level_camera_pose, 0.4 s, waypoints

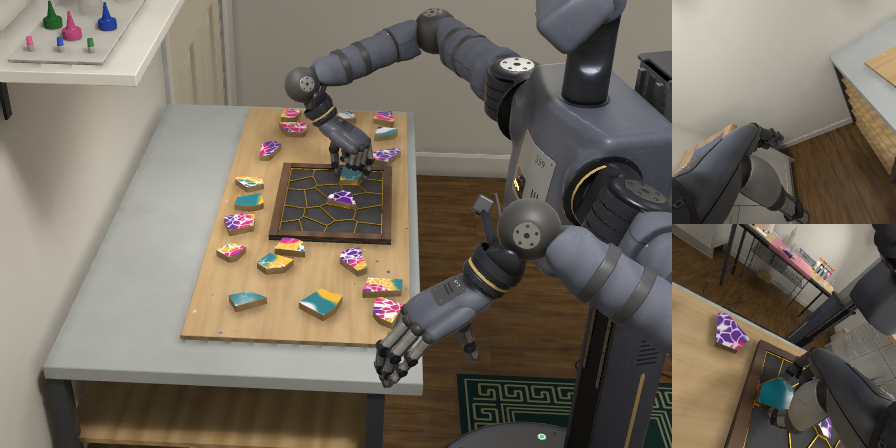R 44 992 1740, 0 100 0, 95 0 -30, 27, tips 15 18 124, 14 74 125, 6 45 63, -10 43 56, -22 41 51. L 125 787 904, 0 100 0, 98 0 20, 96, tips 15 12 123, 21 -106 124, 4 -106 125, -13 -107 122, -28 -104 102. Base. Camera 1867, 1 54 84, 100 -1 0
R511748685500600500595500470027t500500500i500500500m500500500r500500500l500500500 L531697476500600500598500520096t500500500i500500500m500500500r500500500l500500500 B500500500

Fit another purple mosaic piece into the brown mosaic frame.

R511748685500600500595500470031t500497500i500503500m500499504r500498502l500499502
